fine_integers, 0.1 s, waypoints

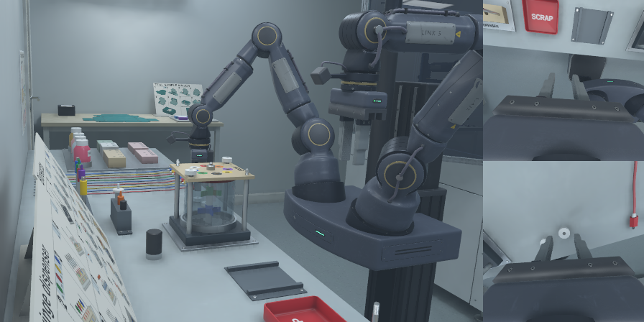R 382 -345 57, 0 0 -100, -27 -96 0, 42. L 309 340 280, 0 0 -100, 0 -100 0, 34. Base. Camera 838 1057 432, -39 -90 -19, -92 39 5
38164,-34487,5655,-31086,4279,-16,4199,30892,33987,28019,31409,11,-10,3355,0,0,0

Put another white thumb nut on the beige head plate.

38155,-34653,4215,-31096,4204,-33,4199,30892,33984,28016,31421,-68,76,3355,-53,7,0
